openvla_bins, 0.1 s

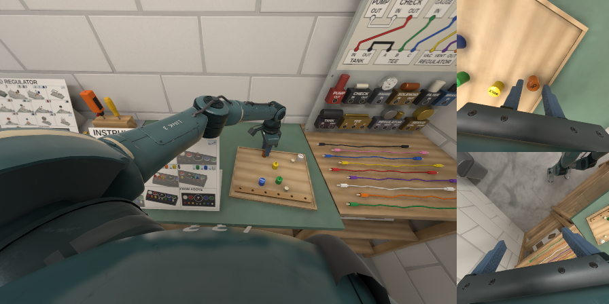R 553 151 43, 0 68 73, -86 -38 35, 110. L 174 -9 732, 1 68 73, -7 -73 68, 37. Base. Head 31 47. Camera 580, 0 -68 -73

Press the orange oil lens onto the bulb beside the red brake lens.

128 128 128 128 128 128 255 128 130 130 128 128 128 87 128 128 128 128 128
